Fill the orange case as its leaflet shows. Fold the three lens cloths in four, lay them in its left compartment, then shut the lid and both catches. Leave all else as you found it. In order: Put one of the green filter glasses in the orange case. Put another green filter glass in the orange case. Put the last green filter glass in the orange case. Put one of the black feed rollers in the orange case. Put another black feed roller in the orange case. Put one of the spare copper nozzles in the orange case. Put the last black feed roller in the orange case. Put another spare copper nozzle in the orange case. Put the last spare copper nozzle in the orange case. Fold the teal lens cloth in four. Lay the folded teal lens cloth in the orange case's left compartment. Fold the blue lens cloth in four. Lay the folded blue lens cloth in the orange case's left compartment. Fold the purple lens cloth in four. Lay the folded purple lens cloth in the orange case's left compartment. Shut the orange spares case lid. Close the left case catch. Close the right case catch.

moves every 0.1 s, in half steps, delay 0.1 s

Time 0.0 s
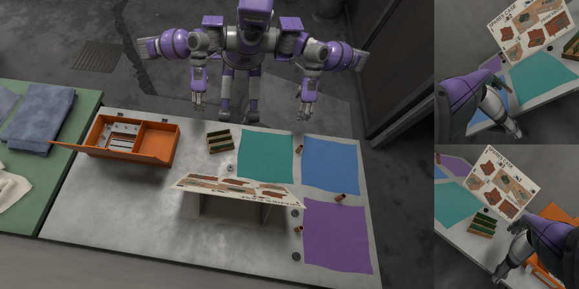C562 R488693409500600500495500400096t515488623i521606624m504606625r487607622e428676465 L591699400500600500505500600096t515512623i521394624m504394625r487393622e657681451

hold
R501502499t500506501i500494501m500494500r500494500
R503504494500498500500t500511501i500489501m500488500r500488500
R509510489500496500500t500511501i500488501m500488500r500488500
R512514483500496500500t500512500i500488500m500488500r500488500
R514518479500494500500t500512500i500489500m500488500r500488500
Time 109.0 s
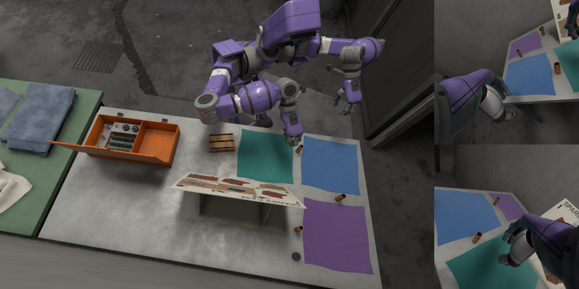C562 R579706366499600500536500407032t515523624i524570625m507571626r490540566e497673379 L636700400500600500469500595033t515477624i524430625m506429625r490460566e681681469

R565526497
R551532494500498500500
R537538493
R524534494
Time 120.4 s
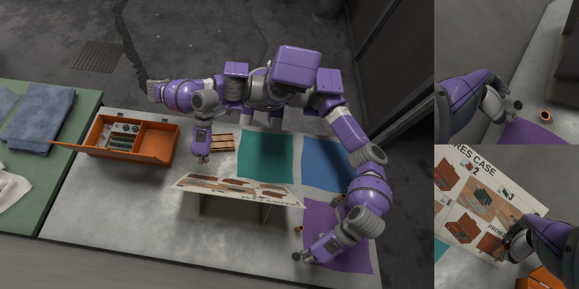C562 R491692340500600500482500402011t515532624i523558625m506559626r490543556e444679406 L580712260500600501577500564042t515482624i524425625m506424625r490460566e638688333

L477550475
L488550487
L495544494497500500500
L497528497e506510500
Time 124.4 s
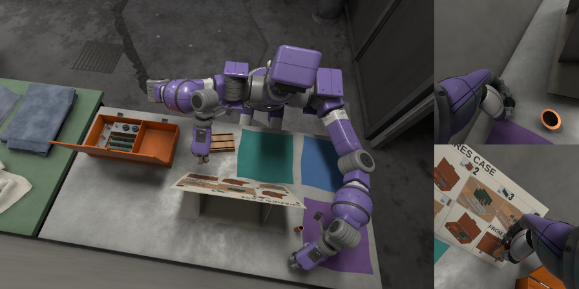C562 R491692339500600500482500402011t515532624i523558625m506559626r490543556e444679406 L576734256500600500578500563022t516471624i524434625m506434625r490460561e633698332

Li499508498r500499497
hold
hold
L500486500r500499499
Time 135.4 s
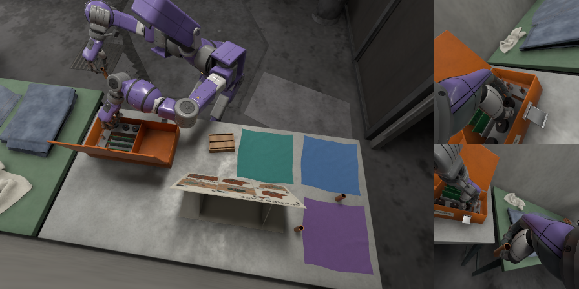C562 R372692449500600500436500423012t515532624i523558625m507560626r490543556e363679531 L386719393500600499569500572022t514471624i524435625m506434626r490457556e472684382

L500508500
L500508500
L499508499
L499508499t502482495
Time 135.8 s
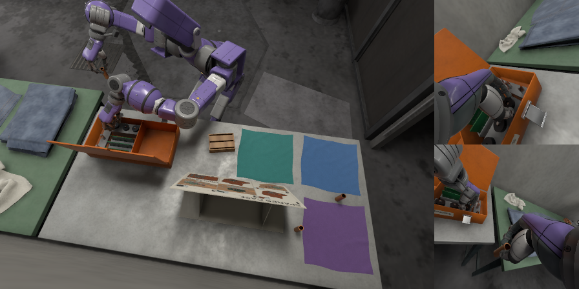C562 R372692449500600500436500423012t515532624i523558625m507560626r490543556e363679531 L386721393500600499569500572022t514471624i524435625m506434626r490457556e472686381

Rt502513496m499491496 L500508500
L500508500
L500508500
L500508500
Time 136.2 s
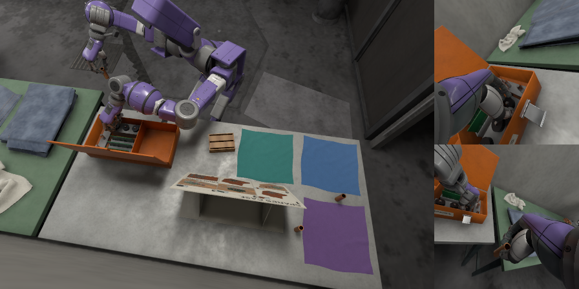C562 R372692449500600500436500423012t515532624i523558625m506560626r490543556e363679531 L386722393500600499569500572022t515472624i524435625m506435626r490457556e472687381

L500508500
L500500500
hold
hold
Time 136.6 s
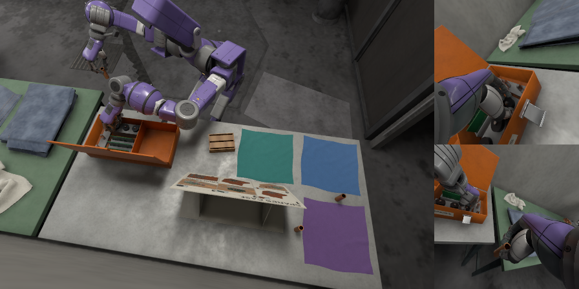C562 R372692449500600500436500423011t516533624i523558625m506560626r490543556e363679531 L386723393500600499569501572022t515472624i524436625m506435625r490457556e472687381

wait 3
Rt500512496
Lt501491498i499504499m500504499
Lt500501500i500499500m500500501
Lm500499500
Lt500502500i500499500m500498500
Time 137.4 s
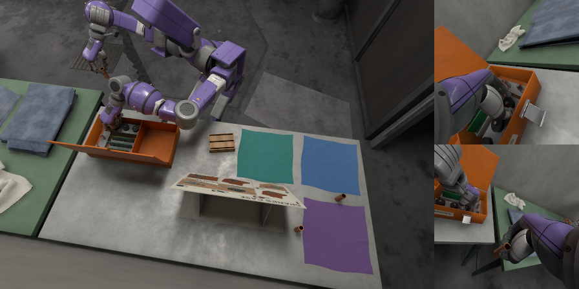C562 R372692449500600500436500423011t516533624i523558625m506560626r490543556e363679531 L386722393500600499569500572025t515474624i524434625m506434626r490457556e472687381

Lt500502500i500498500m500498499
Lt500503500i500497500m500497500
Lt500504500i500497500m500497500
Li500499500m500498500
Lt500504500
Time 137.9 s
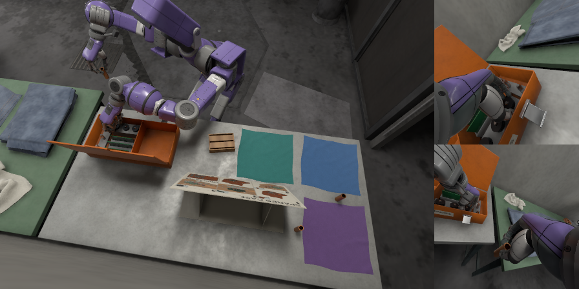C562 R372692449500600500436500423011t516533624i523558625m506560626r490543556e363679531 L386723393500600499569500572029t515475624i524431625m506431626r490457556e472687381

Rt499512497m500491497 Li500501500
Lt500504500
hold
Lt501504500
L501500501
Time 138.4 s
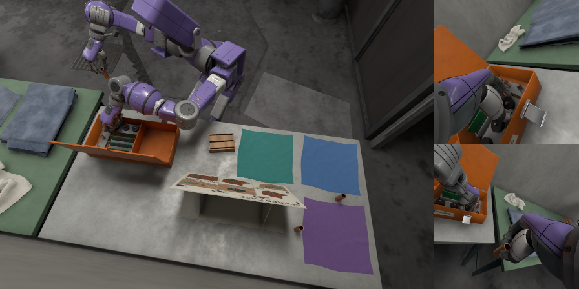C562 R372692449500600500436500423012t515532625i523558625m507560626r490543556e363679531 L386723393500600500569500572030t514476624i524432625m506430626r490457556e472687381

Lt501505500
hold
Lt501505501
L500492503
L500480503
L503464503
L508452503500500500500
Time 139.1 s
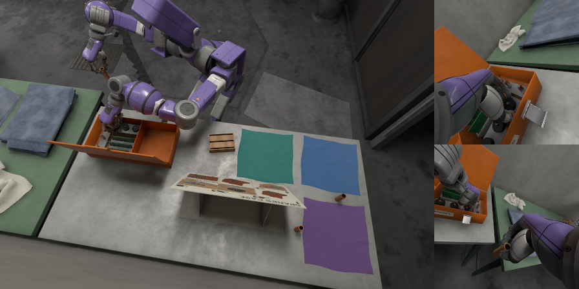C562 R372692449500600500436500423012t515532625i523558625m507560626r490543556e363679531 L386722393500600500569500572033t514478624i524432625m506430626r490457556e472686381

L526454498t500498500i500499500m500499500r500501504
L550462492500498500500t500497500r500502506
L570474487i500498501r500503507
L578478485500498500500m501500500r500501505e565488470
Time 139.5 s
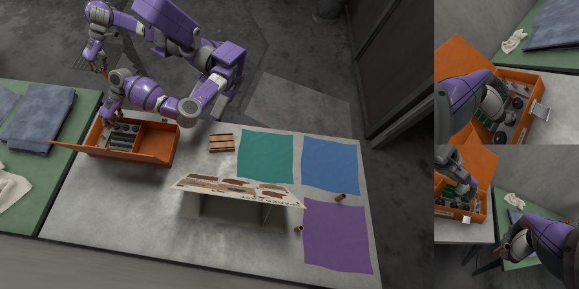C562 R371692449500600500436500423012t515532625i523558625m507560626r490543556e363679531 L391712392500600500569500572034t515479625i524431625m506429626r490459559e476682380

L581482488501498499500i500499500r500500504
L583482486501498499500
L583484486501498499500
L584484485r500500501
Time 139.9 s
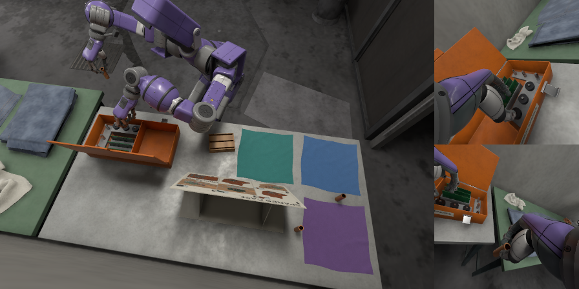C562 R372692449500600500436500423012t515532625i523558625m507560626r490543556e363680531 L408708390499600500568501573034t515478625i524430625m507429626r490460565e490681374

L584484485501498499500
L581484488501496499500
L581484488e578492493
L583482486
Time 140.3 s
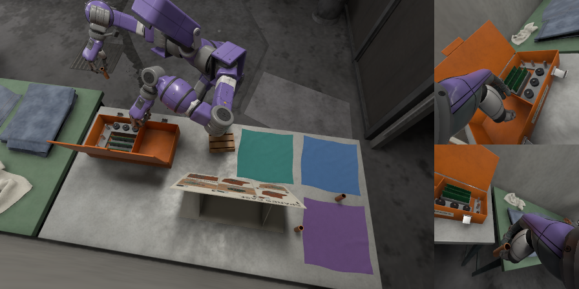C562 R372692449500600500436500423012t515532625i523558625m507560626r490543556e363680531 L426704387499600500567500575034t515478625i524429625m507429626r490460566e506681370

L577482486500498500500
L567486487
L556490489
L540492493
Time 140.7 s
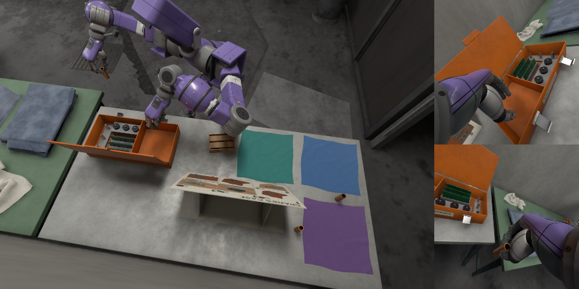C562 R372692449500600500436500423012t515532625i523558625m507560626r490543556e363679531 L441701384499600500566501575034t515478625i524429625m507429626r490460566e522681370

L521496497500498497500
L509498498
Rt501513496i500497499m499490495
L500500500
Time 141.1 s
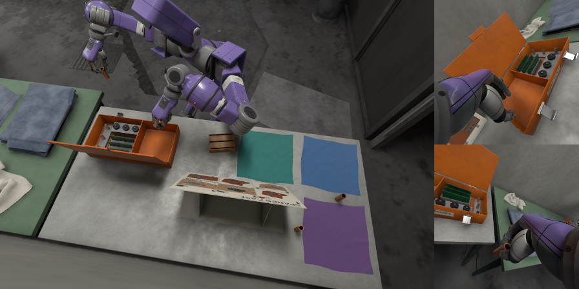C562 R372692449500600500436500423012t515532625i523558625m507560626r490543556e363679531 L448700383500600500565500576034t515478625i524429625m507429626r490460566e527681371

hold
hold
R500502489
R501502477500498500500
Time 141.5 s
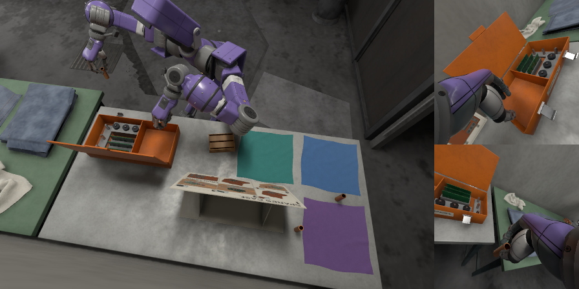C562 R372692449500600500436500423011t515533624i524558625m506560626r490543556e363679531 L448700383500600500565500576034t515478625i524429625m507429626r490460566e527681371

R501506463
R502508452500496500500
R501508439500496500500
R501508431500496500500
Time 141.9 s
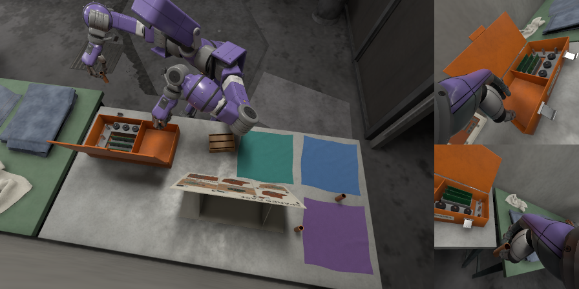C562 R372693442500600500437500422011t515533624i524558625m506560626r490543556e362678524 L448700383500600500565500576034t515478625i524429625m507429626r490460566e527681371

R503510429499496501500t501514496i499496499
R503510429499494501500t501515495
R503510429t501516494i498495498m500489495
R503510429499496501500t501517494i498494498e499494443
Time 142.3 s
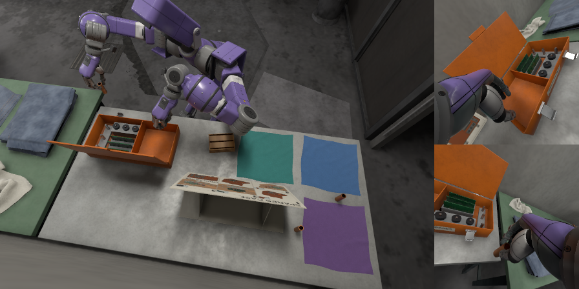C562 R372695427500600501440501420011t515533624i524558625m506560626r490543556e360677511 L448700383500600500565500576034t515478625i524429625m507429626r490460566e527681371

R501510428499494501500m499488495e502492446
R501510428
R503510429500496500500
R501512431500494500500
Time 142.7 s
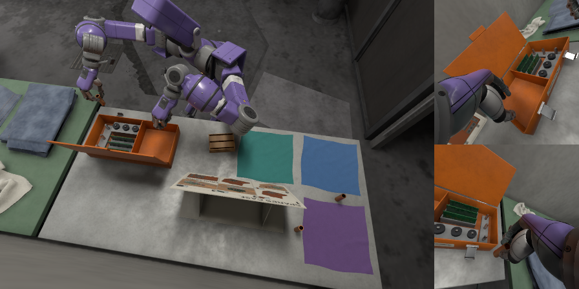C562 R373698412500600501443500418011t515533624i523558625m506559626r490543556e360676498 L448700383500600500565500576034t515478625i524429625m507429626r490460566e527681371

R502518438t500515495i499495498m500490495
R501528445497496500500t500517495i499494498m500489495
R502538460
R498542477t500515495i499495498m500490495
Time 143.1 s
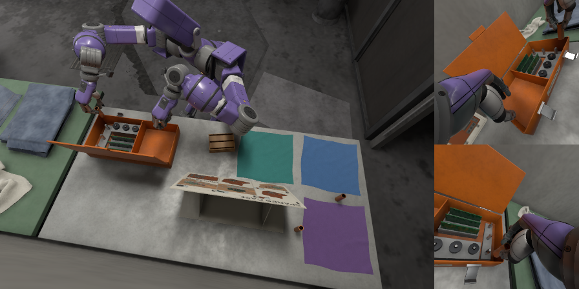C562 R373702398500600501446501416011t515533624i523558625m505559626r490543556e362677487 L448700383500600500565500576034t515478625i524429625m507429626r490460566e527681371

R499538487t500514496i499496499m500491496
R500528492t500512496i500497499
R502514496
hold
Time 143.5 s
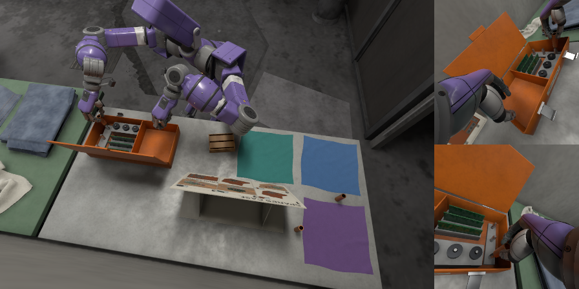C562 R373709395500600500446500416011t515533624i523558625m506559626r490543556e362680485 L448700383500600500565500576034t515478625i524429625m507429626r490460566e527681371

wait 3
R499500501
R499502499
R499504499
R500506500
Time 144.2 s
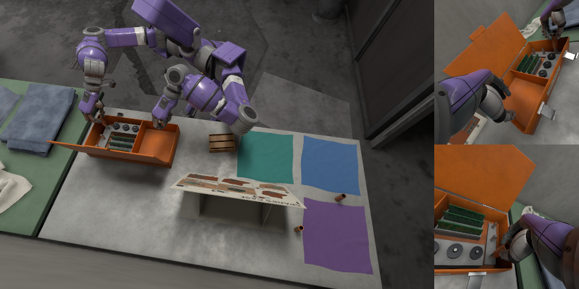C562 R373710394500600500446500416011t515533624i524558625m506559626r490543556e362681485 L448700383500600500565500576034t515478625i524429625m507429626r490460566e527681371

R500508500
R500510500
R500512500
R500512500
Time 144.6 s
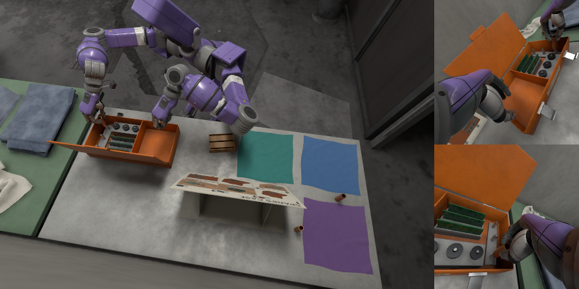C562 R373712394500600500446500416011t515533624i524558625m506559626r490543556e362681485 L448700383500600500565500576034t515478625i524429625m507429626r490460566e527681371

R500512500
R500512500
R500512500
R500510500
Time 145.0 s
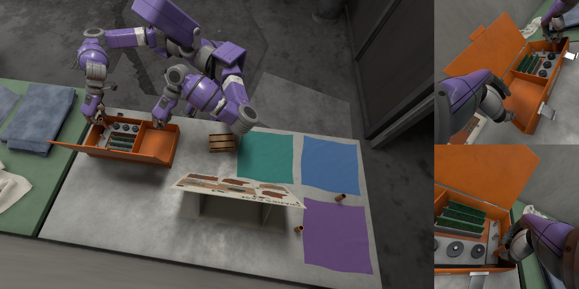C562 R373714394500600500446500416011t515533624i524558625m506559626r490543556e362683485 L448700383500600500565500576034t515478625i524429625m507429626r490460566e527681371

R500510500
R500510500
R500512500
R500512500
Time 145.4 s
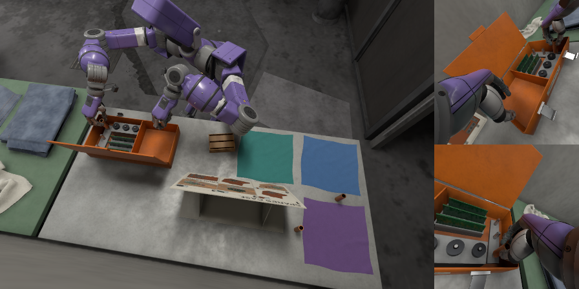C562 R373716394500600500446500416011t515533624i524558625m506559626r490543556e361684485 L448700383500600500565500576034t515478625i524429625m507429626r490460566e527681371

R500512500
R500510500
R500510500
R500510500
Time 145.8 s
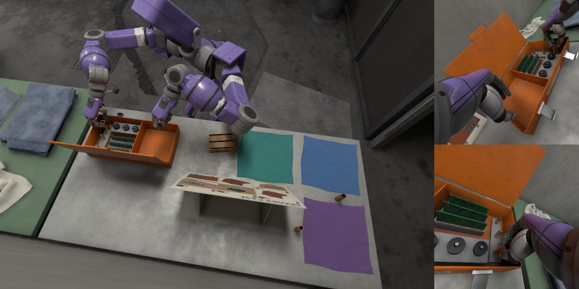C562 R373719394500600500446500416011t515533624i524558625m506559626r490543556e361685486 L448700383500600500565500576034t515478625i524429625m507429626r490460566e527681371

R500512500
R500514500t499513496i498496498
R500500500t499515495i498495498
Rt499516495m500491496
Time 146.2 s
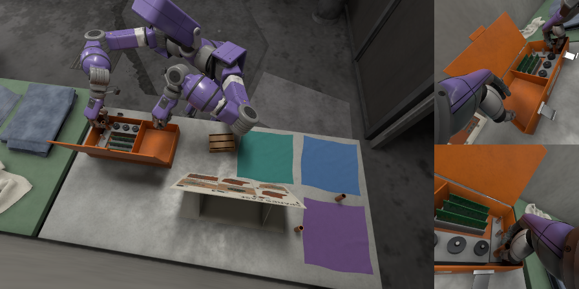C562 R373720394500600499446499416011t515532624i524558625m506559626r490543556e361686486 L448700383500600500565500576034t515478625i524429625m507429626r490460566e527681371

hold
Rm500490495
hold
hold
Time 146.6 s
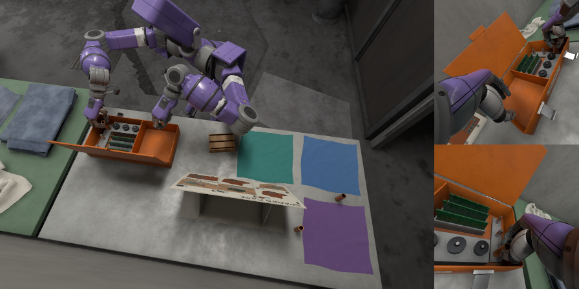C562 R373720394500600500446500416011t514533624i523558625m506559626r490543556e361686485 L448700383500600500565500576034t515478625i524429625m507429626r490460566e527681371

Rt500511497i499496499m500493497
Rt500503499i500499499m500498499
Rt500499500i500501500m500501500
Rt500499500i500502500m500501500
Rt500499500i500502500m500502500
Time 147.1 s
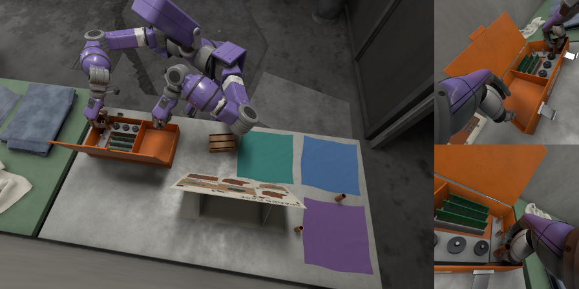C562 R373720394500600500446500416014t514531624i523559625m506561626r490543556e361686485 L448700383500600500565500576034t515478625i524429625m507429626r490460566e527681371

Rt500498500i500503500m500502500
Rt500498500m500502500
hold
hold
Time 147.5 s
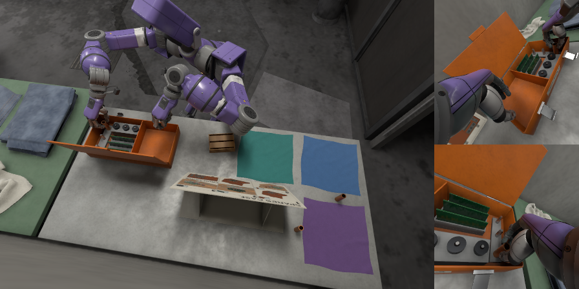C562 R373720394500600500446500416019t514529624i523562625m506563626r490543556e361686485 L448700383500600500565500576034t515478625i524429625m507429626r490460566e527681371

hold
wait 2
R500488500 L504500499
R500474500 L507500496
R500458503t500501500m500502500r500499502 L513500493
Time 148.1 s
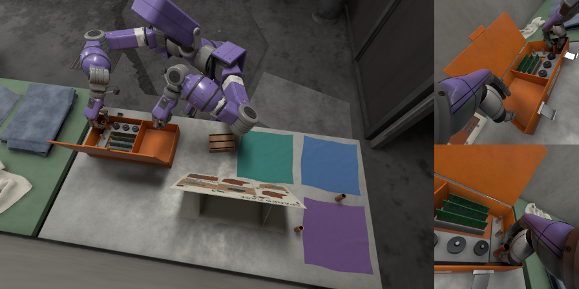C562 R373719394500600500446500416019t514528624i523562625m506563626r490543556e361685485 L448700383500600500565500576034t515478625i524429625m507429626r490460566e527681371

R498450507r500498504 L517500492
R499450525i500501501r500498506 L522500491
R500458547501502501500t501500500i500502501m500500499r500498506 L524500491
R499466566500504500500r500499505 L524500491
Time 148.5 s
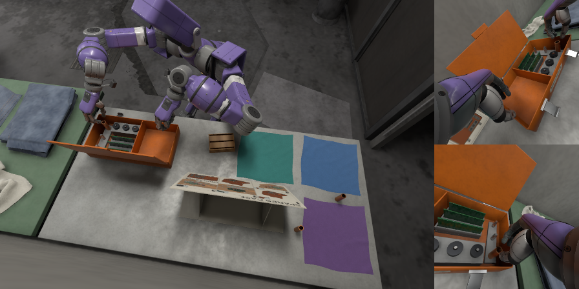C562 R373710397500600500446500416020t514529624i523563625m506565626r490541560e361681487 L452700381500600500565500576034t515478625i524429625m507429626r490460566e532682372

R498474575500504500500 L523498490
R497476579500504500500r500500502 L525500488
R498478578501504499500 L525500488
R497478579501504499500r500500501 L526500490
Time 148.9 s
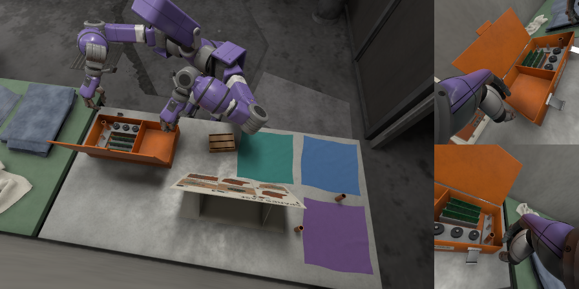C562 R373704412500600499444499417020t515529624i523564626m506565625r490540565e359680499 L457700379500600500565500576034t515478625i524429625m507429626r490460566e538683374

R497478579503504500500 L526500490
R497476579503504500500 L523500490
R497478576501504499500 L523500490
R497480571500504500500 L523500490
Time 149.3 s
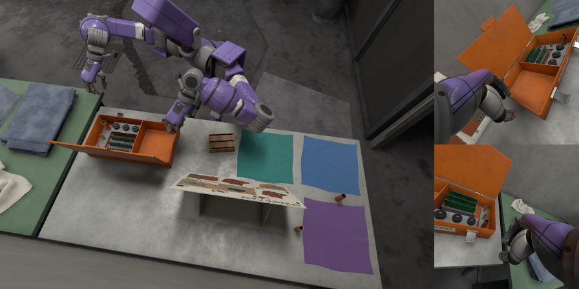C562 R372699428499600500441500419020t515529624i523564626m506565625r490540566e360679513 L462700377500600500565500576034t515478625i524429625m507429626r490460566e544684376

R499482561 L520500492
R498486545501502499500 L514500492
R499492531501502499500 L509500495
R499496514
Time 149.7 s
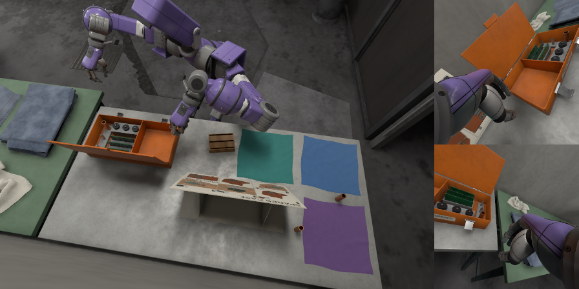C562 R372695441500600499439499421020t515529624i523564626m506565625r490540566e361680524 L466700375500600500565500576034t515478625i524429625m507429626r490460566e549685378

L501500499
hold
hold
hold
hold
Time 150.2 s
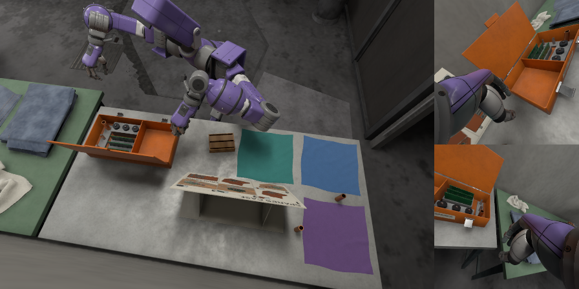C562 R372695443500600500439500421020t515529624i523564626m506565625r490540566e362680526 L467700375500600500565500576034t515478625i524429625m507429626r490460566e549685378

B500503502
L500500500500502500500 B501506505
R501500499 B501509508
B502512511
B502516513
